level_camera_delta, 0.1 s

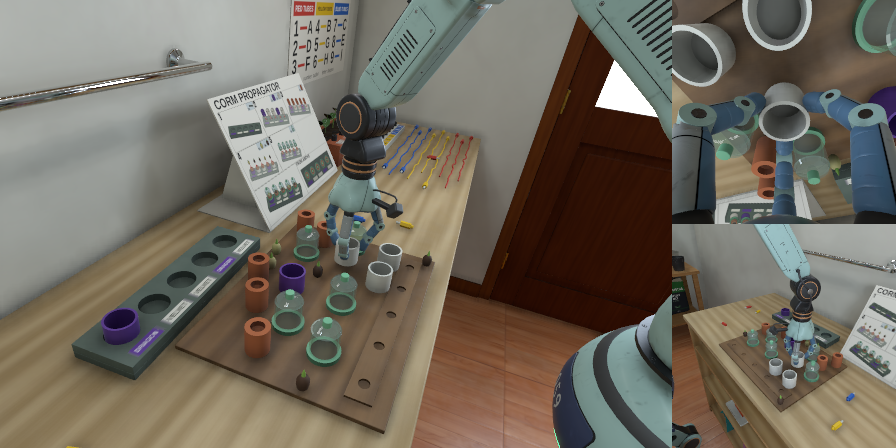R 70 423 665, 1 100 -1, -97 1 -26, 41, tips 0 -28 146, 24 14 146, -25 15 146. Base. Camera 481, 5 49 87, 99 -11 0

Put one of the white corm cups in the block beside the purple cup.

R498465499500500500485t500508497i491494496m511493496 B500500500
